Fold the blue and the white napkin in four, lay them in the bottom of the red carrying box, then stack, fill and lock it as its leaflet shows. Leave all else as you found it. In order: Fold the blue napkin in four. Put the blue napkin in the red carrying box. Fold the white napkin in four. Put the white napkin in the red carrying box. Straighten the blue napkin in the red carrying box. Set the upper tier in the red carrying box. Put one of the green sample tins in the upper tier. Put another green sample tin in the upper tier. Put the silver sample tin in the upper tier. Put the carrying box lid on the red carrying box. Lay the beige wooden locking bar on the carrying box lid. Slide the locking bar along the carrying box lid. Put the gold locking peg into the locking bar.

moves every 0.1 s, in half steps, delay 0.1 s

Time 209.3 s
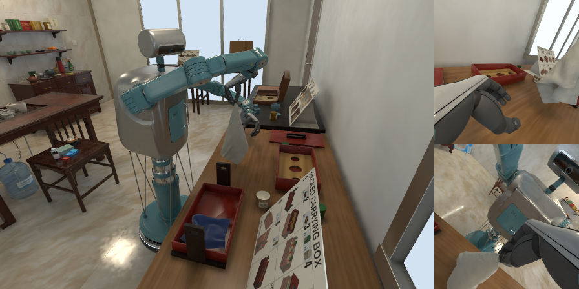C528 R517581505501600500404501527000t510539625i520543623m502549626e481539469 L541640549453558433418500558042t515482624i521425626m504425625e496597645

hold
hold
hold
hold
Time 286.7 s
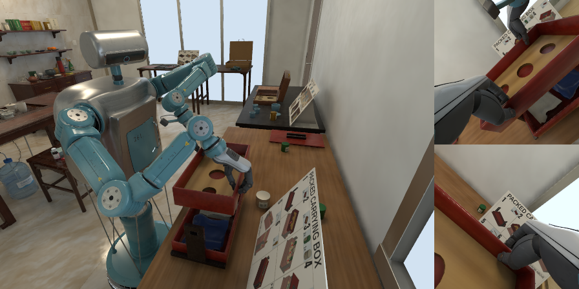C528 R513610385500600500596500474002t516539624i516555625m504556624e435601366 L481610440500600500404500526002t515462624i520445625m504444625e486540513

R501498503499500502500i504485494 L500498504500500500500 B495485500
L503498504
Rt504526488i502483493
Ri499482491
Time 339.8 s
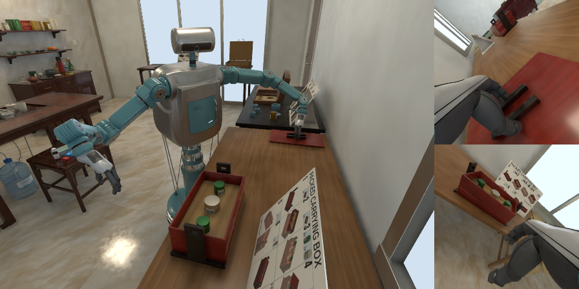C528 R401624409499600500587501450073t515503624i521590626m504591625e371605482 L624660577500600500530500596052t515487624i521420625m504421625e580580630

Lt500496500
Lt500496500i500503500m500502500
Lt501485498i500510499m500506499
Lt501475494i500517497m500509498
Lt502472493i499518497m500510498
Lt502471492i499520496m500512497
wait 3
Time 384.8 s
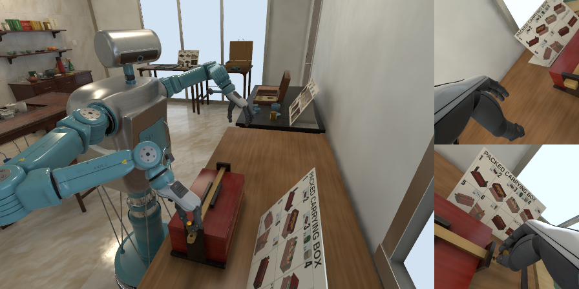C528 R479620362500600500588500452006t515535624i522555626m504558625e393573337 L523598491500600500414500551068t515495624i521412625m504412626e488555576

R502506501498500495500
R503510504497500492500
R504510502
R502510501
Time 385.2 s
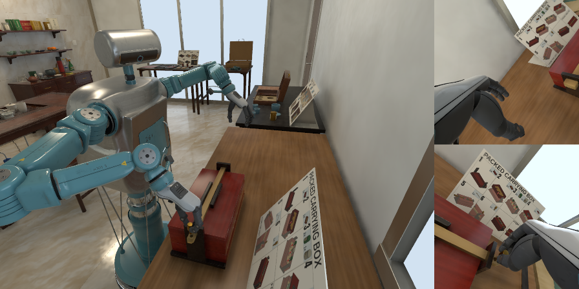C528 R480622362504600498588496452006t515535624i522555626m504558625e393573337 L523598491500600500414500551068t515495624i521412625m504412626e488555576

R500512500
R500510500
R500510500
R500510500
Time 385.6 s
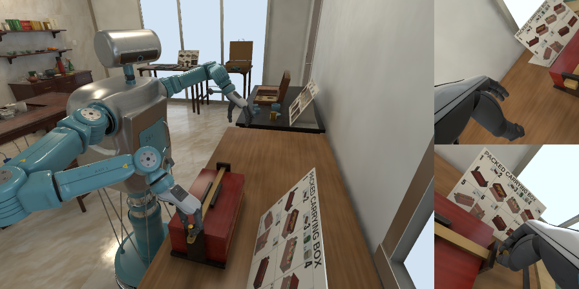C528 R480624362504600498588496452006t515535624i522555626m504558625e393573337 L523598491500600500414500550068t515495624i521412625m504412626e488555576

R500510500
R500510500
R500500500
hold
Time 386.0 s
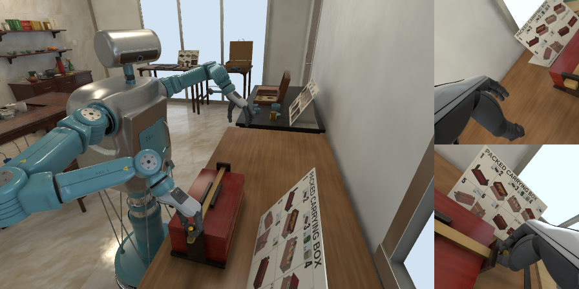C528 R480626362504600498588496452006t515535624i522555626m504558625e393574337 L523598491500600500414500551068t515495624i521412625m504412626e488555576

hold
hold
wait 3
R501500503498504499500
R500500500499512497500
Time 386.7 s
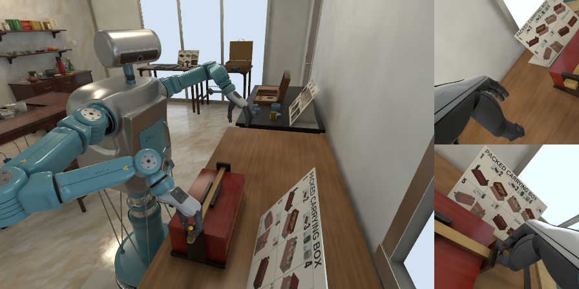C528 R480625362504600498588496452006t515535624i522555626m504558625e393574337 L523598491500600500414500550068t515495624i521412625m504412626e488555576

R500502500501512498500
R500506500
R500510500m501495497
R500510500
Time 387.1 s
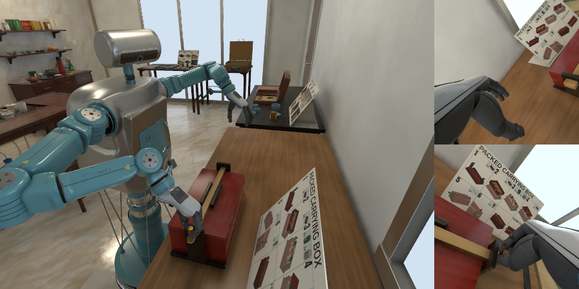C528 R480625362505600498584495446006t515535624i522555626m504558625e394574337 L523598491500600500414500551068t515495624i521412625m504412626e488555576

R502510501
R501510503t502511497
R499510502
R499508502t503511497
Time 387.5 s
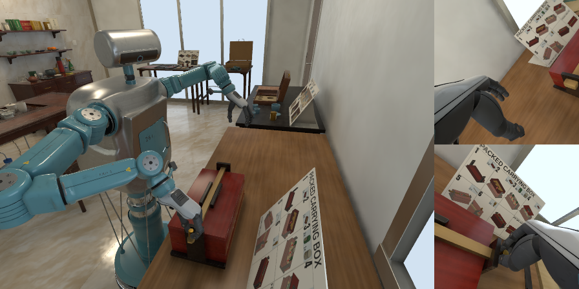C528 R480628362505600498584495446006t514535624i522555626m505558625e394575337 L523598491500600500414500551068t515495624i521412625m504412626e488555576

R499506502
hold
hold
R500500500
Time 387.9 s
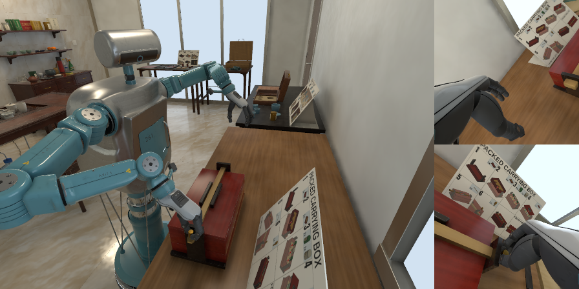C528 R480628362505600498584495446006t514535624i522555626m505558625e394575338 L523598491500600500414500551068t515495624i521412625m504412626e488555576

hold
hold
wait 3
Rt504512497
hold
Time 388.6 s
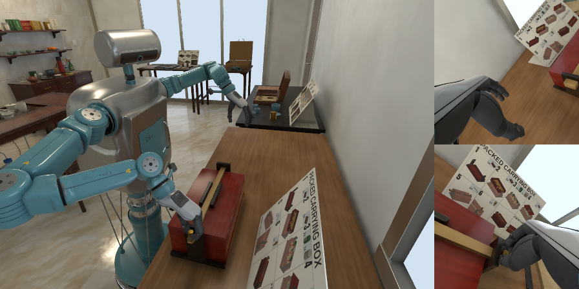C528 R480628361505600498584495446006t514535624i522554626m505558625e394575337 L523598491500600500414500550068t515495624i521412625m504412626e488555576

hold
Rt502507498i499495498m500496498
R502502501t500501500i500499500m500499500
R502504501t500499500i500501500m500501500
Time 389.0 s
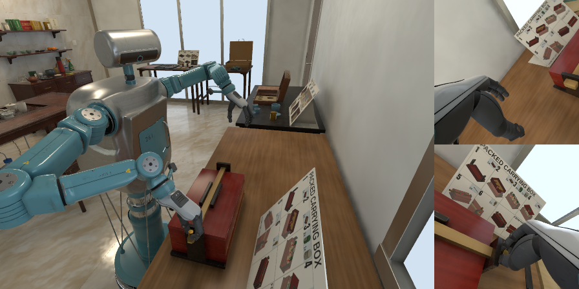C528 R480628361505600498584495446007t515535625i522555626m505558625e394575337 L523598491500600500414500550068t515495624i521412625m504412626e488555576

R499504502t500498500i500501500m500502500
Rt501498500i500502500
Rt501497500i500503500m500502500
Rt502491500i500511499m500507500
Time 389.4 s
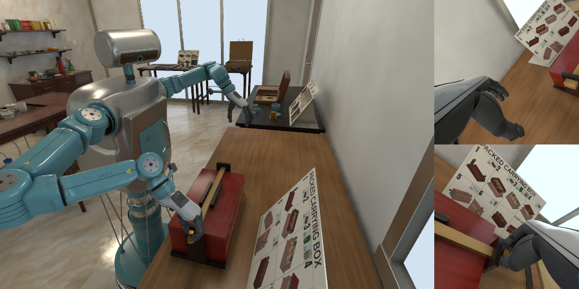C528 R480629362505600498584495446010t513534624i522557626m504561625e394575338 L523599491500600500414500550068t515495624i521412625m504412626e488555576

Rt502489500i500513499m500509500
Rt503489500i499508499m500505500
Ri499502500m500501500
Rt504493500m500498500
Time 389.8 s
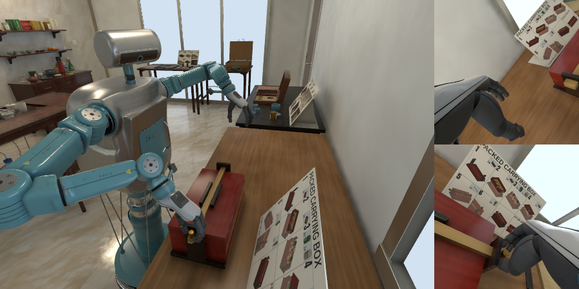C528 R480629361505600498584495446026t513527624i522568625m504569625e394575337 L523598491500600500414500551068t515495624i521412625m504412626e488555576

R500498500t505494501i500498500
R498494499t505495501i500499500
R498486499
R499476497t504497501
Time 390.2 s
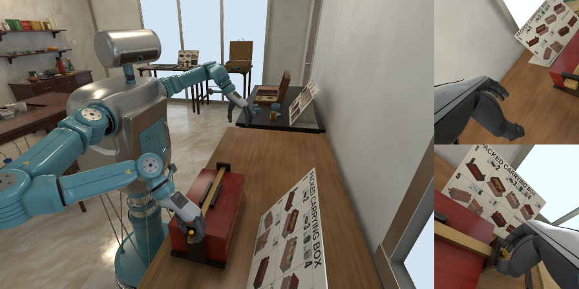C528 R480629361504600498584495446028t514523624i521567625m504567625e393575337 L523599491500600500414500551068t515495624i521412625m504412626e488555576

R500464496t504499501
R495452493
R479442489t500503500
R464438483t498505500
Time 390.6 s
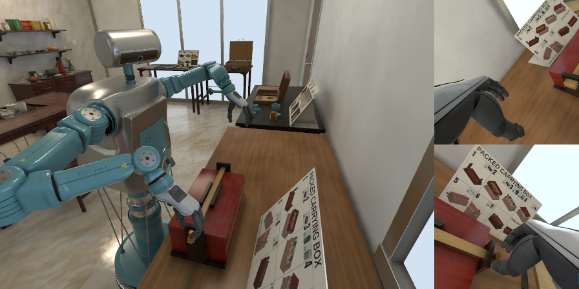C528 R479622360505600498584495446030t518521625i521567625m504567625e392573337 L523599491500600500414500550068t515495624i521412625m504412626e488555576

R448440478t497505500
R440446478
R438450477
R445454480
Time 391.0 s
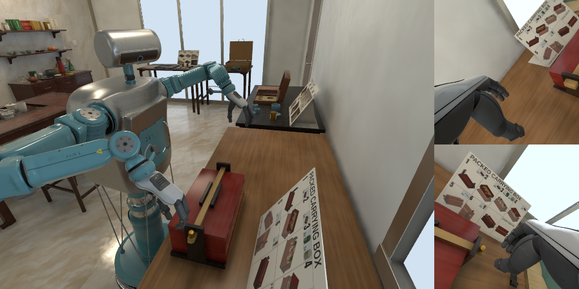C528 R469609356505600498584495446025t516526625i521567625m504567625e379565340 L523599491500600500414500551068t515495624i521412625m504412626e488555576

R456464484
R472476490
R488490494
hold
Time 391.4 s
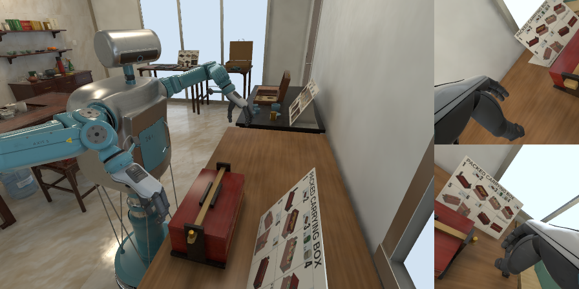C528 R460601353505600498584495446025t515527625i521567625m504567625e366559345 L523598491500600500414500550068t515495624i521412625m504412626e488555576

hold
R500500500
hold
hold
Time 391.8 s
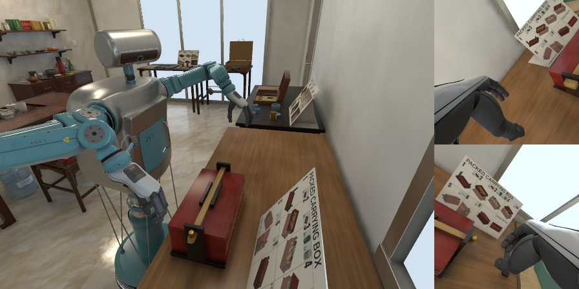C528 R459601352505600498584495446025t515527625i521567625m504567625e366559345 L523599491500600500414500550068t515495624i521412625m504412626e488555576

hold
hold
hold
hold
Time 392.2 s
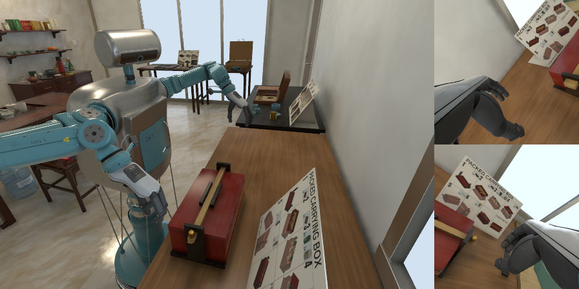C528 R459601352505600498584495446025t515527625i521567625m504567625e366559345 L523598491500600500414500551068t515495624i521412625m504412626e488555576

done
